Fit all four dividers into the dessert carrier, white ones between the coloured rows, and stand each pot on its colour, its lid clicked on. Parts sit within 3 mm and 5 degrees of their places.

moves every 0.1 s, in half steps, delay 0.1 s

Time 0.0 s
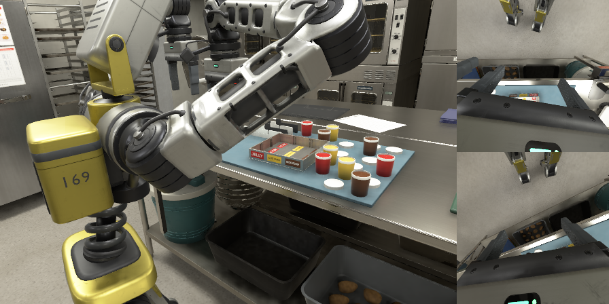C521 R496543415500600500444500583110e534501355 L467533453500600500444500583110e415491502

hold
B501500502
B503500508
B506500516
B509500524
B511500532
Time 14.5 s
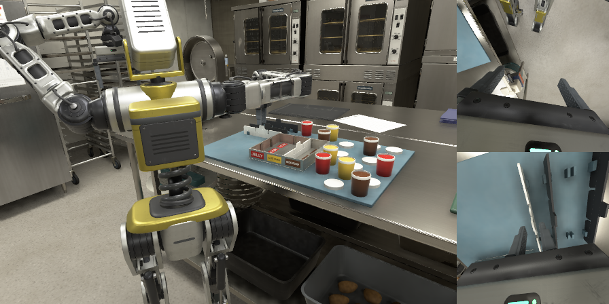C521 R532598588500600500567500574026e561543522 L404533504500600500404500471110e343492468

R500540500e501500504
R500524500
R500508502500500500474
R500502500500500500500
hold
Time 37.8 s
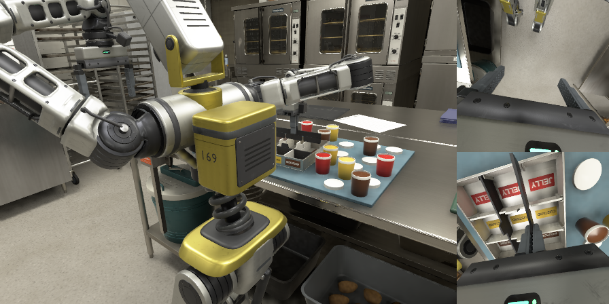C521 R559594531500600500563500577003e589529466 L422533437500600500433500426110e387493375

R498550500
R496548503500500498500
R495534505
R494514503503500504522
R496504503
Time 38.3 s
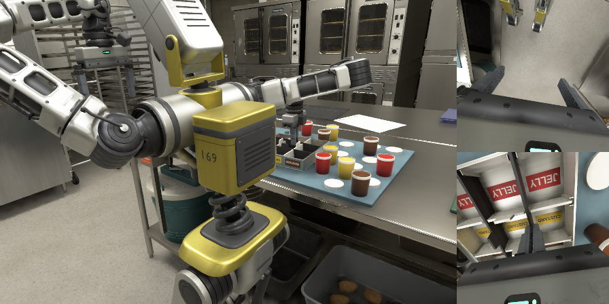C521 R559605531502600499564500577004e589530469 L421533437500600500433500426110e387493375

hold
hold
hold
hold
R500496500
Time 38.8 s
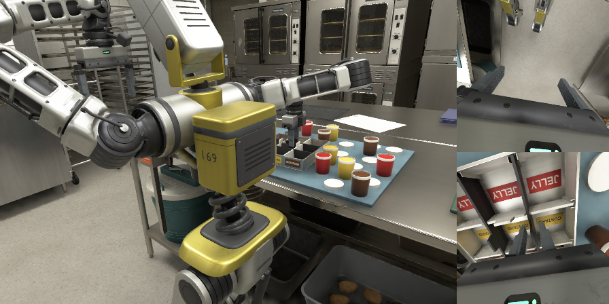C521 R559605532500600500564500577025e589531469 L421533437500600500433500426110e387493375

R500478500
R500456502e500496488
R501442506500502500500e499494494
R504442516500504500540e497490506
R512460547500506500540e497498535
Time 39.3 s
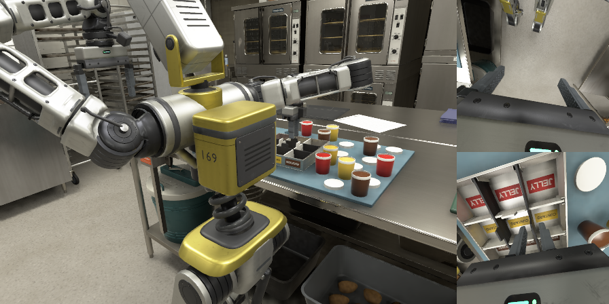C521 R559595533500600500565500576028e589530467 L422533437500600500433500426110e387493375

R518480576498508500524
R523494594498510500500
R523500598500510498500
R523504598502510498500
R523510594502510500500
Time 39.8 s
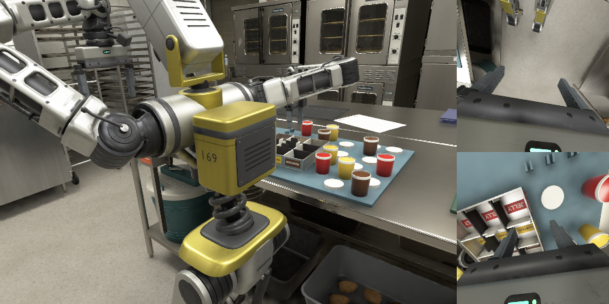C521 R565591555500600499571501571067e587530484 L422533437500600500433500426110e387493375

R520518572502508500500e479520557
R512522545502506498500
R507514521
R503506506
hold
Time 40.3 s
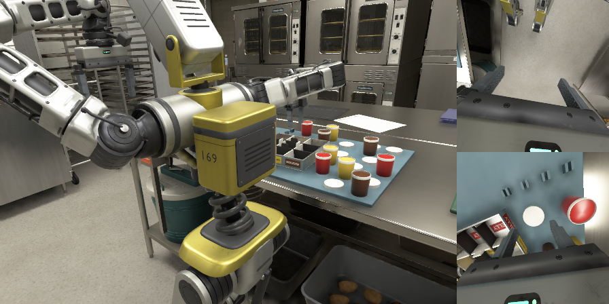C521 R569595569500600500575500567067e582534498 L421533437500600500433500426110e387493375

hold
R502518500
R502540500
R502562502
R500572500
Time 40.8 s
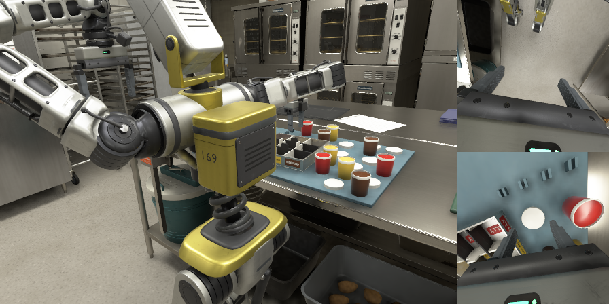C521 R569601569500600500575500567067e582534499 L422533437500600500433500426110e387493375

R500562500
R500542500
R500520500
R500506500
hold
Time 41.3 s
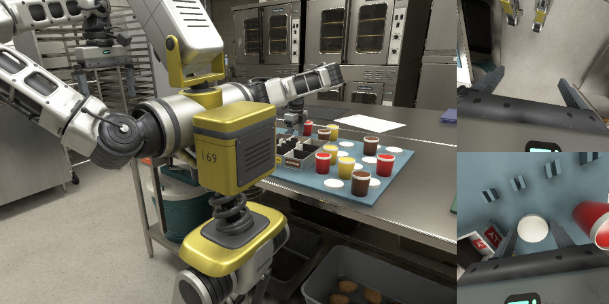C521 R569613569500600500575500566067e580535501 L422533437500600500433500426110e387493375

hold
R500500500500500500460
R500500500500500500460
R500500500500500500460
R500500500500500500490
R500488500500502500490
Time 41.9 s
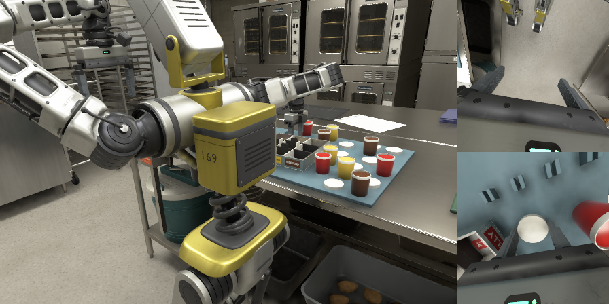C521 R569613569500600500575500566058e580535501 L422533437500600500433500426110e387493375

R500468500500502500490e506500487
R502444502500504500500e507500489
R507420507500508500500
R519414520500510500500
R533424536500510500500
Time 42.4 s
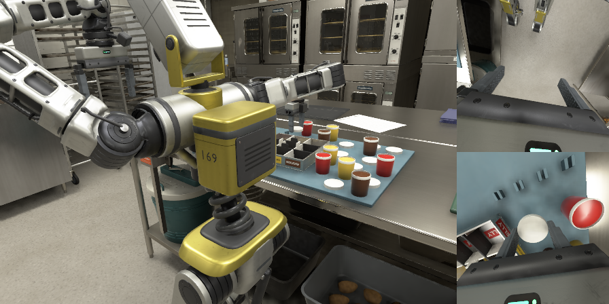C521 R570599570500600500578500563058e581534499 L422533437500600500433500426110e387493375

R545446552500510500500
R555474563500512498500
R555498561500510498500
R541512547500506498500
R526516529500504498500
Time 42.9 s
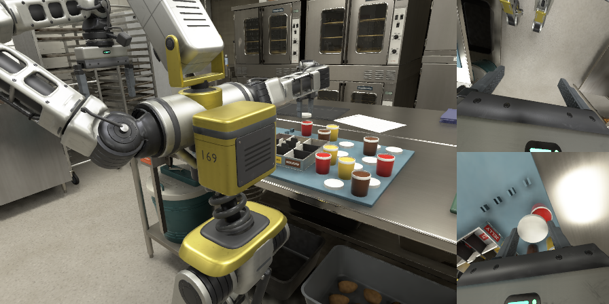C521 R583589584499600500584501555058e573537512 L422533437500600500433500426110e387493375

hold
R505502503
hold
hold
R502520500
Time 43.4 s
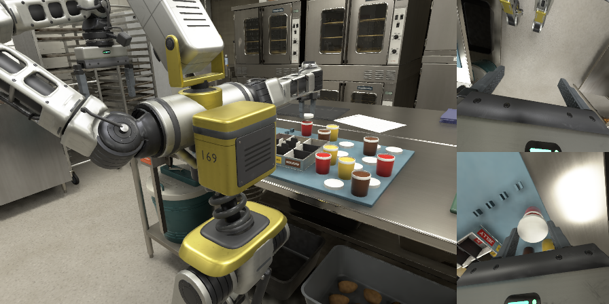C521 R586591587500600500584500554058e569539517 L422533437500600500433500426110e387493375

R504536499
R504536499
R500530500
R500526500
R502522500
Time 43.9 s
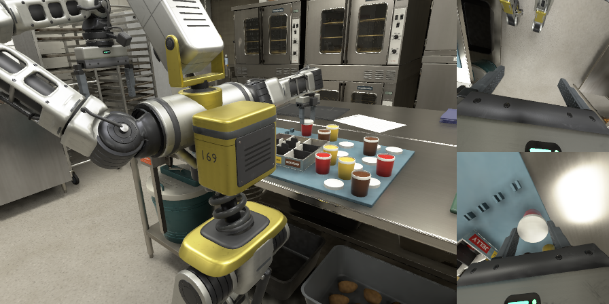C521 R586598587500600500584500554058e569539517 L421533437500600500433500426110e387493375

R502522500
hold
hold
hold
R502500502
R500474500
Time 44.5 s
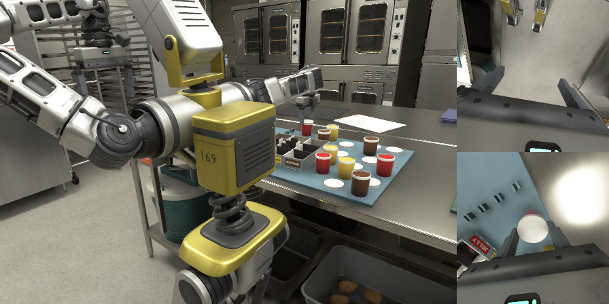C521 R586599587500600501584500554058e569539517 L421533436500600500433501426110e387493375

R493436491
R481410478e523486473
R465414462e533484461
R451434450e539480446
R441456437e540478438
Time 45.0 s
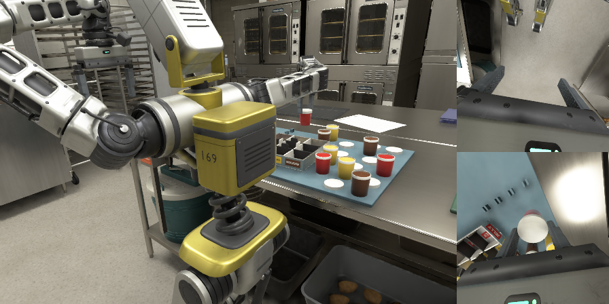C521 R582582582501600500584500554058e574536511 L421533437500600500433500426110e387493375

R432474429e536486441
R427490425e532492439
R427500425e527494444
R427504425e520498455
R432506429e515500464
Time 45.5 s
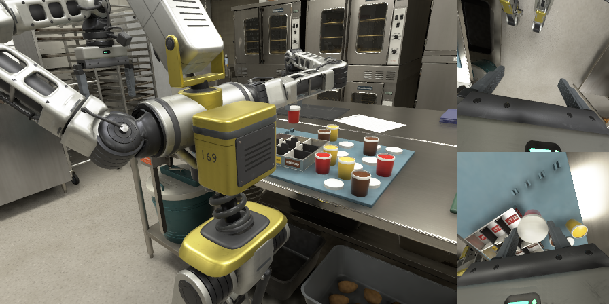C521 R564576564501600501584499554058e583533495 L422533437500600500433500426110e387493375

R446510443
R463516463
R481512480
hold
hold
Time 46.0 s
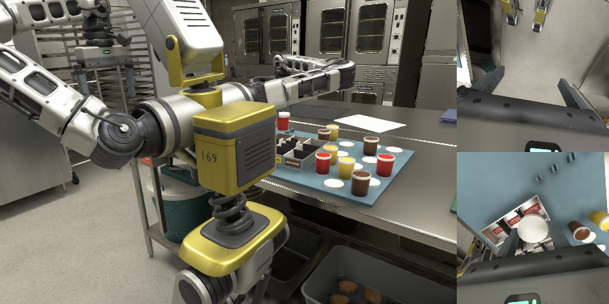C521 R551579551501600500584500554058e586532488 L422533437500600500433500426110e387493375

hold
R498522500
R498548500
R498566498
R500570498e503510495
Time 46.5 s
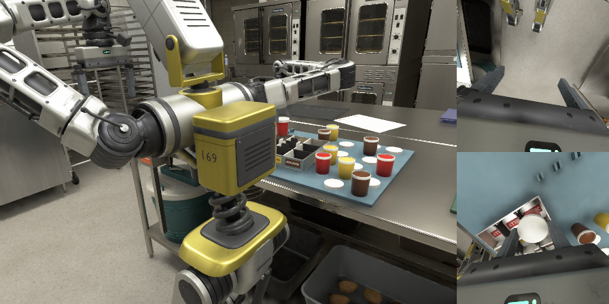C521 R551586551500600500584500554058e586533488 L422533437500600500433500426110e387493375

R500556500
R500534500
R500516500
R500506500500500500510
R500502500500500500509
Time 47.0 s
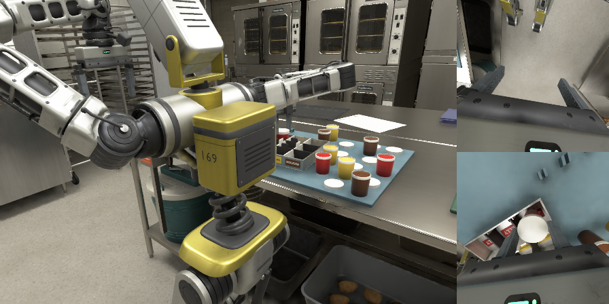C521 R551597550500600500584500554058e586534488 L421533437500600500433500426110e387493375

hold
hold
R500496500
R500480500
R508466499
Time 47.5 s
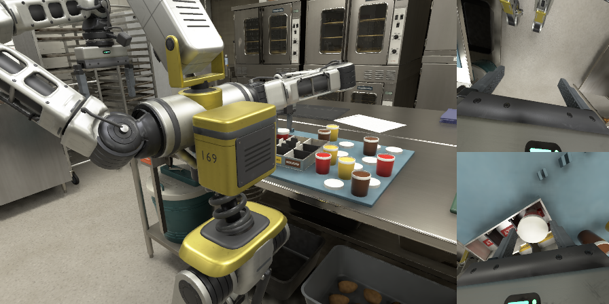C521 R551596550500600500584500554067e586534488 L422533437500600500433500426110e387493375

R533470493500506500500
R563482487500512500500e512498458
R586492482500518500500e513500450
R600498480500522500500e511500448
R604502480500522500500
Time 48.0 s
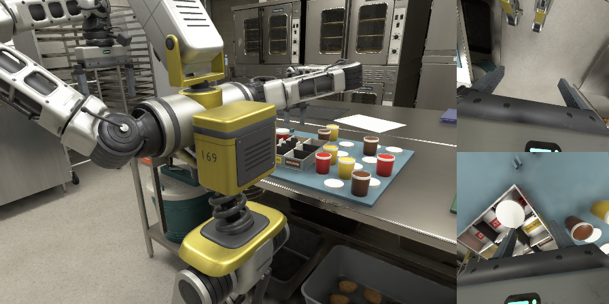C521 R566591547500600500589500545067e588533480 L422533437500600500433500426110e387493375

R604500480500522500500
R604500480500522500500
R604500480500522498500e503502475
R605500482500522498500e502506486
R605500482500522500500e501506492
